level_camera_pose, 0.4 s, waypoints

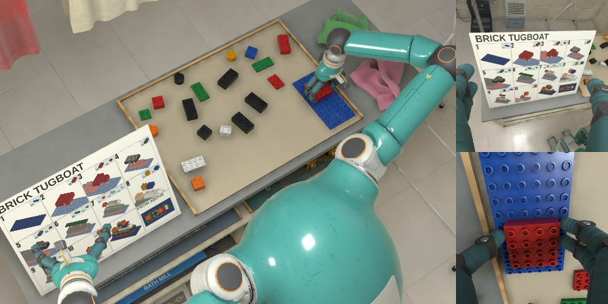R 369 1681 1144, -3 100 -1, -84 -3 -55, 63, tips 0 -40 145, 12 40 146, -12 40 147. L -254 1340 517, -22 58 78, 93 -11 35, 126, tips 0 75 145, 12 -74 147, -12 -74 147. Base. Camera 1720, 4 87 48, 100 -5 0
R592920536497600499416497445063t500500500i500500500m500500500 L437835379478558578593489535126t500500500i500500500m500500500 B500500500

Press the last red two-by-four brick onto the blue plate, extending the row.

R592918537497600499417497444074t500493501i500506500m500506500 L436835379
